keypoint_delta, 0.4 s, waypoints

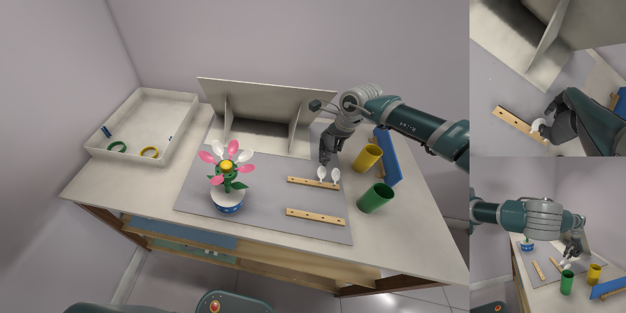R 292 502 390, -12 82 -55, 16 57 81, 10, tips 15 29 124, 15 64 126, 6 43 74, -10 40 66, -22 39 59. Base. Camera 579, 0 78 63, 100 0 0

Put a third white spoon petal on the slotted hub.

R498526483502503503500498496t500500500i500500500m500500500r500500500l500500500 B500500500
